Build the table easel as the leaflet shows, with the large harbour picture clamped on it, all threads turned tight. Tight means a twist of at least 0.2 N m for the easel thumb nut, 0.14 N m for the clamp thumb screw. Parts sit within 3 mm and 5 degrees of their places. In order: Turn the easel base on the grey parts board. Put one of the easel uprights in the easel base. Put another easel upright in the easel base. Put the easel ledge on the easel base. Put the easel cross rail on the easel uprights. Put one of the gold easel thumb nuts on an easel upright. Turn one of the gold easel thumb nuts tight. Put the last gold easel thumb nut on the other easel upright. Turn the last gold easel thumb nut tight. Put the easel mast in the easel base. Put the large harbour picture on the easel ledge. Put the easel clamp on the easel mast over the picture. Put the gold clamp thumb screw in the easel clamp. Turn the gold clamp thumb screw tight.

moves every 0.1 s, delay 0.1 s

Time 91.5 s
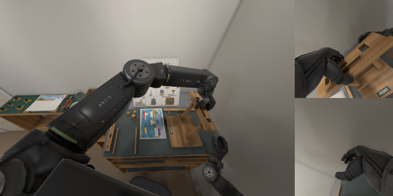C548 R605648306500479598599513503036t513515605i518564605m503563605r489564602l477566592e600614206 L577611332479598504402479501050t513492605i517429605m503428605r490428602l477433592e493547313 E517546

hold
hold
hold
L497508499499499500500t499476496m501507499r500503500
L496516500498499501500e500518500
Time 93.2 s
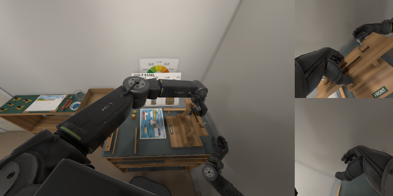C548 R605648306500479598599513503036t513515605i518564605m503563605r489564602l477566592e600614206 L573629333478597501403478500050t512492604i517429605m503428605r490428602l477433592e489568314 E517546

L488545498e496536492
L489545498t501476496e497536490
L488545499
L489543498
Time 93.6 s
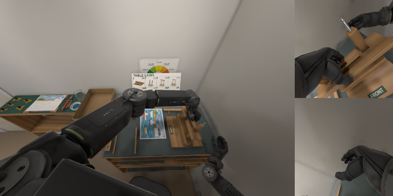C548 R605648306500479598599513503036t513515605i518564605m503563605r489564602l477566592e600614206 L570644332478597501403478500050t513492604i517429605m503428605r490428602l477433592e488579312 E517546

L490536499
L492529498
L494521499
L495516498
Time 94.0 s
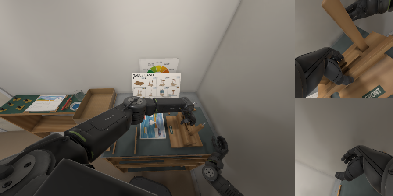C548 R605648306500479598599513503036t513515605i518564605m503563605r489564602l477566592e600614206 L567656332478597501403478500050t513492605i517429605m503428605r490428602l477433592e488585309 E517546

L497510499
hold
L498501499
hold
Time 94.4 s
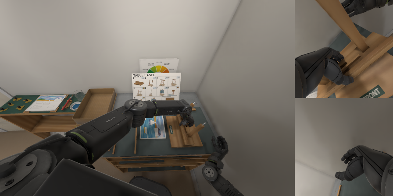C548 R605647306500479598599513503036t513515605i518564605m503563605r489564602l477566592e600614206 L567659332478597502403478500050t513492605i517429605m503428605r490428602l477433592e488586308 E517546

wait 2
Lt500488499i500507500m500504500r500502500
Lt500499500i500500501m500501500r500500501
Lt500501500i500499500m500499500r500499500l500499500
Lt500501500i500499500m500498500r500498500l500498500
L498500499t500502500i500498500m500498500r500498499l500497500
Lt500502500i500497500m500497500r500497500l500496500
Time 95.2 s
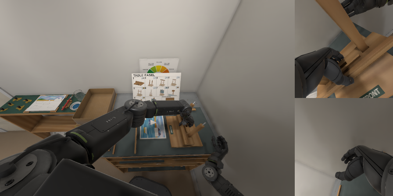C548 R605648306500479598599513503036t513515605i518564605m503563605r489564602l477566592e600614206 L567659332478597502403478500056t513494605i517425606m503426605r490426602l477430592e488586308 E517546

Lt500509500i500492500m500492500r500492500l500491499
Lt500509500m500492500r500492500l500490498
Lm500495500r500495500
Lt500502500l500496498
hold
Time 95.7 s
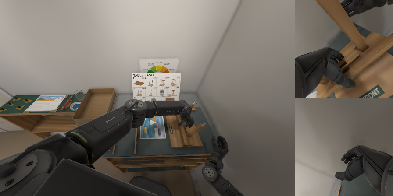C548 R605648306500479598599513503036t513515605i518564605m503563605r489564602l477566592e600614206 L567659332478597502403478500073t513504605i518418606m503418605r490418602l477419590e488586308 E517546

hold
L500492499
L503479499
L498468500
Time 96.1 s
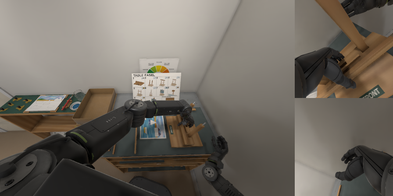C548 R605648306500479598599513503036t513515605i518564605m503563605r489564602l477566592e600614206 L567657332478597502403478500072t513503605i518418606m503418605r490418602l478421590e488585309 E517546

L487462500500501499500
L467465501500502498500
L447471501500504497500
L432478501500504497500
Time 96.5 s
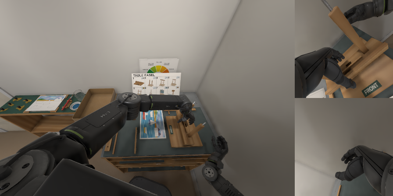C548 R605648306500479598599513503036t513515605i518564605m503563605r489564602l477566592e600614206 L558646333480598503402480502072t513503605i517418606m503418605r490418602l478421590e476580317 E517546

L423484500499504497500
L420488498498503496500t500495500i500504500m500505500r500505500l499506502
L419493497498502495500t500489500i500510500m500511500r500511500
L419497495497501495500t500489500i500510500m500512500r500512500l499505501
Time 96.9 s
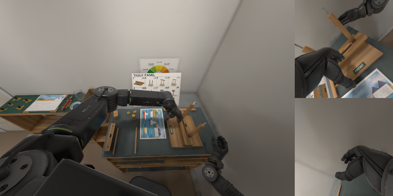C548 R605647306500479598599512503036t513515605i518564605m503563605r489564602l477566592e600614206 L538642333484599503401484505063t513498605i517423606m503423605r490423602l477427592e451579321 E517546

L419501493497499494500t500499500i500499500m500501500r500504500l500499499e417497486
L419504492496498494500t500494500i500502500m500502500r500503500l500500499e419496479
L419506491496498493500t500499500i500501500m500503500l499497499e422494473
L420507491496498493500t500497500i500502500l499499499e426492468
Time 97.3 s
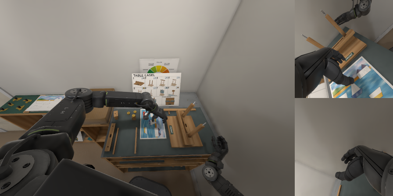C548 R605648306500479598599512503036t513515605i518564605m503563605r489564602l477566592e600614206 L514643331491600500400491504051t513492605i517427606m503429605r490430602l478431593e425578317 E517546

L420507491496498492500t500499500i500503500l499498499
L420507491496497492500l499498499
L420507491496497492500l499498498
L420508491496497493500t500498500i500500499m500501500
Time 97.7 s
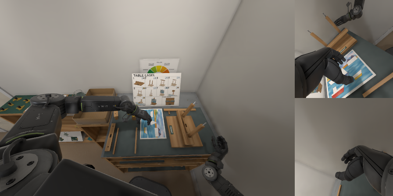C548 R606648306500479598599512503036t513515605i518564605m503563605r489564602l477566592e601614207 L490646329500600496400500502047t513491605i517430606m503431605r490430602l478431593e404575305 E517546

L420509491496497493500t500489498i500504499m500503499
L421511491497498494500t500498500i500501500m500501500
L422515491497498496500t500502500m500499500l500499500
L425522490498498499500
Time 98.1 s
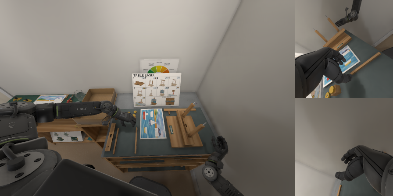C548 R606648306500479598599512503036t513515605i518564605m503563605r489564602l477566592e601614207 L463650326508599492400508499043t513488605i517431606m503432605r490430602l477429592e390570291 E517546

L428529490499499503500
L434534489501499505500
L440536489501500507500
L452536490501500506500
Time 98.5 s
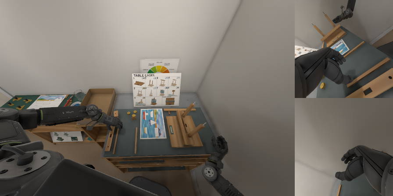C548 R606648306500479598599512503036t513515605i518564605m503563605r489564602l477566592e601614207 L445659324505600492400504498045t513489605i517431606m503432605r490430602l477429592e386568284 E517546

L467535493501500505500
L481529495
L491519497
hold
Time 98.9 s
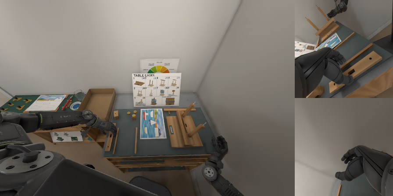C548 R606648306500479598599512503036t513515605i518564605m503563605r489564602l477566592e601614207 L436668322501600493400501498045t513490605i517431606m503432605r490430602l477429592e387571284 E517546

hold
hold
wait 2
L501499499
L503499499
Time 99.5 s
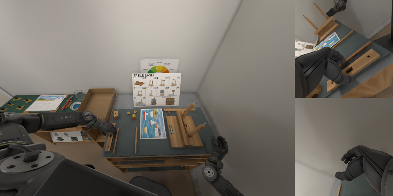C548 R606648306500479598599512503036t513515605i518564605m503563605r489564602l477566592e601614207 L436669322500600493400500498045t513490605i517431606m503432605r490430602l477429592e387572284 E517546

hold
hold
hold
L501499499
hold
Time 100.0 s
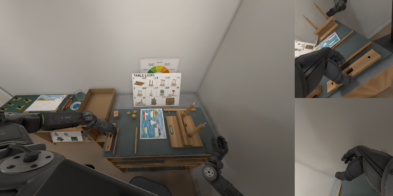C548 R606648306500479598599512503036t513515605i518564605m503563605r489564602l477566592e601614207 L436669322500600493400500498045t513490605i517431606m503432605r490430602l477429592e387572284 E517546

hold
L500500500
L500504501
L500510502500501500500
L500514501
L500515500
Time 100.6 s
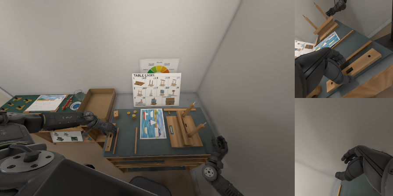C548 R606648306500479598599512503036t513515605i518564605m503563605r489564602l477566592e601614207 L436671323500600493400500498045t513490605i517431606m503432605r490430602l477429592e388574285 E517546

L500515500
L500514499
L500510499
L500506499
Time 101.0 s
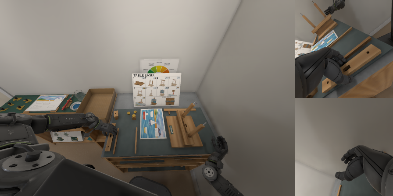C548 R606648306500479598599512503036t513515605i518564605m503563605r489564602l477566592e601614207 L436676323500600493400500499045t513490605i517431606m503432605r490430602l477429592e389577286 E517546

hold
Lt500497500i500503500m500502501r500503500l500503500
Lt500495500i500505500m500504501r500505500l500505500
Lm500504501r500505500l500505500
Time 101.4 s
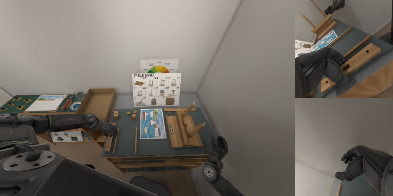C548 R606648306500479598599512503036t513515605i518564605m503563605r489564602l477566592e601614207 L436676323501600493400501499040t513487605i517434606m503435605r490433602l477432592e390577287 E517546

Lt500496500i500505500m500505500r500505500l500505500
Lt500496500i500506500m500505500r500505500l500505500
Lt500496500i500506500m500506500r500505500l500505500
Lt500496500i500506500r500505500l500505500
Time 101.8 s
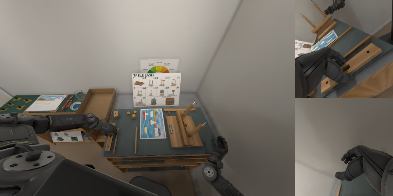C548 R606648306500479598599512503036t513515605i518564605m503563605r489564602l477566592e600614207 L436676323501600493400501499031t513483605i517440606m504438606r490439602l477438592e389577287 E517546

Lt500495500i500502500m500506500r500505500l500505500
Lt500496499i500503499m500501499r500507500l500506500
Lt501487497i500507498m500503499r500502499
Lt501478494i500511497m500505498r500503499
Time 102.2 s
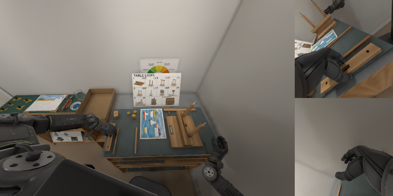C548 R606648306500479598599512503036t513515605i518564605m503563605r489564602l477566592e601614207 L436677323500600493400500499028t513483605i517442605m504441605r489443603l477445592e389577287 E517546

Lt501476493i500512497r500504499
L500498499t501476493i500513497m500506498r500503499l500501500
L500488499
L500476499r501504499
L500466499r501503499
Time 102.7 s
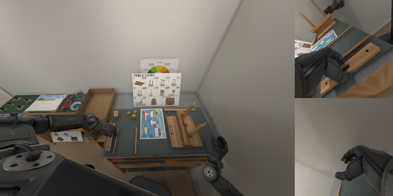C548 R606648306500479598599512503036t513515605i518564605m503563605r489564602l477566592e601614207 L436675323500600493400500499027t513481605i518442606m503442605r489442602l477446592e389575286 E517546

L500461499
L500463499
L501466499
L501477499
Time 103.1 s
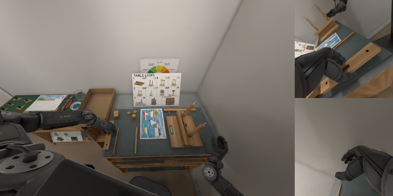C548 R606648306500479598599512503036t513515605i518564605m503563605r489564602l477566592e601614207 L436664323500600493400500499027t513481605i518442606m503442605r490442602l477446592e385568283 E517546

L501486499
hold
hold
L500499499
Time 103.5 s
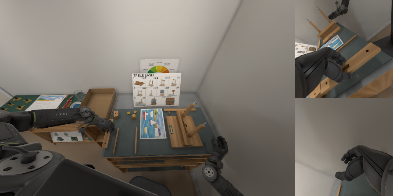C548 R606648306500479598599512503036t513515605i518564605m503563605r489564602l477566592e601614207 L436660323500600493400500499027t513481605i518442606m503442605r490442602l477446592e384566282 E517546

hold
R498499498
R487495492e495503491
R472490485e486507479
R456484477e477510469
